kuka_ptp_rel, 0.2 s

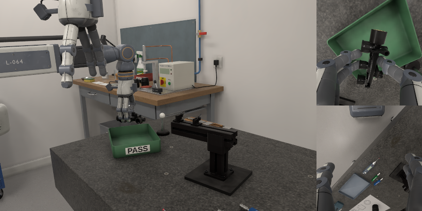R joints -22 115 132 0 -115 -69, 517 15 351, 0 0 -100, 0 100 0, 126, tips 0 -75 146, 12 74 147, -12 74 147. L joints 37 91 112 0 -91 -138, 475 488 125, -1 0 -100, 20 98 -1, 25, tips 0 22 145, 12 -21 146, -12 -21 146. Torso joints 705. Camera 721 -466 404, -13 96 -24, 99 12 -4

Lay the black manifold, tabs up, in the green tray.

L: PTP_REL {A1 0.73, A2 -0.76, A3 -3.9, A4 0.09, A5 1.15, A6 -0.47}
L: GRIP(10.4)
